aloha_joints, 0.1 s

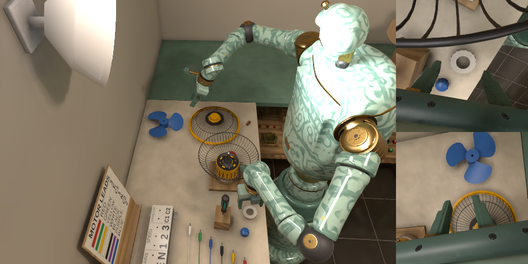R joints 75 56 -79 113 -151 92 34, 511 -269 1011, 42 -2 -91, -6 -100 0, 36. L joints 52 49 -81 123 -159 104 133, 322 192 871, 0 1 -100, -100 -4 0, 72. Torso joints 391. Base. Camera 552 761 1964, -4 -66 -75, -100 8 -2
[0.913, 0.850, -1.422, 2.151, -2.771, 1.813, 2.329, 0.66, 1.305, 0.982, -1.372, 1.971, -2.639, 1.599, 0.600, 0.33, 0.391, 0.000, 0.000, 0.000]

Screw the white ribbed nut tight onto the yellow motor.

[0.895, 0.851, -1.424, 2.138, -2.779, 1.792, 2.329, 0.66, 1.305, 0.982, -1.372, 1.971, -2.639, 1.600, 0.600, 0.33, 0.391, 0.000, 0.000, 0.000]
